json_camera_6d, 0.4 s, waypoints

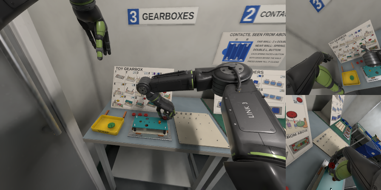R 119 120 563, 3 87 49, 100 -1 -4, 17, tips 16 31 124, 24 62 125, 6 63 125, -10 43 55, -22 42 51. L -139 -150 372, 1 87 49, 10 49 -87, 96, tips 15 12 123, 21 -106 124, 4 -106 125, -13 -107 121, -28 -104 102. Base. Camera 445, 0 -87 -50
{"right": {"position": [0.119, 0.120, 0.563], "rotation": [0.033, -0.489, 0.872, 0.999, -0.007, -0.041], "gripper": 0.017, "thumb": [0.016, 0.031, 0.124], "index": [0.024, 0.062, 0.125], "middle": [0.006, 0.063, 0.125], "ring": [-0.010, 0.043, 0.055], "little": [-0.022, 0.042, 0.051]}, "left": {"position": [-0.139, -0.150, 0.372], "rotation": [0.995, -0.053, 0.080, 0.095, 0.486, -0.869], "gripper": 0.096, "thumb": [0.015, 0.012, 0.123], "index": [0.021, -0.106, 0.124], "middle": [0.004, -0.106, 0.125], "ring": [-0.013, -0.107, 0.121], "little": [-0.028, -0.104, 0.102]}, "base": [0.000, 0.000, 0.000]}

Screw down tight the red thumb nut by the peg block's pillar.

{"right": {"position": [0.119, 0.120, 0.563], "rotation": [0.094, -0.485, 0.869, 0.995, 0.024, -0.094], "gripper": 0.002, "thumb": [0.017, 0.041, 0.120], "index": [0.023, 0.057, 0.123], "middle": [0.006, 0.056, 0.122], "ring": [-0.010, 0.044, 0.055], "little": [-0.021, 0.042, 0.051]}, "left": {"position": [-0.139, -0.150, 0.372], "rotation": [0.995, -0.053, 0.079, 0.095, 0.486, -0.869], "gripper": 0.096, "thumb": [0.015, 0.012, 0.123], "index": [0.021, -0.106, 0.124], "middle": [0.004, -0.106, 0.125], "ring": [-0.013, -0.106, 0.121], "little": [-0.028, -0.103, 0.103]}, "base": [0.000, 0.000, 0.000]}
